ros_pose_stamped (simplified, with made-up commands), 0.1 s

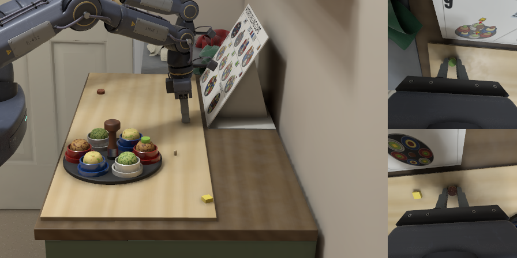R 611 100 27, 12 0 -99, -1 -100 0, 23. L 621 469 26, 0 0 -100, -1 -100 0, 19. Base. Camera 532 -1518 682, 6 92 -39, 100 -5 3
right_pose: {position: {x: 0.6113, y: 0.1004, z: 0.0274}, orientation: {x: 0.998, y: -0.005, z: 0.058, w: 0.000}}
right_gripper: {position: 0.0225}
left_pose: {position: {x: 0.6210, y: 0.4692, z: 0.0255}, orientation: {x: -1.000, y: 0.004, z: 0.000, w: 0.001}}
left_gripper: {position: 0.0192}
base: {forward: 0.0000, left: 0.0000, turn_left: 0.000}

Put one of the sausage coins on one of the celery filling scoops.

right_pose: {position: {x: 0.6112, y: 0.0982, z: 0.0313}, orientation: {x: 0.998, y: -0.005, z: 0.058, w: 0.000}}
right_gripper: {position: 0.0201}
left_pose: {position: {x: 0.6197, y: 0.4673, z: 0.0301}, orientation: {x: -1.000, y: 0.004, z: 0.001, w: 0.000}}
left_gripper: {position: 0.0188}
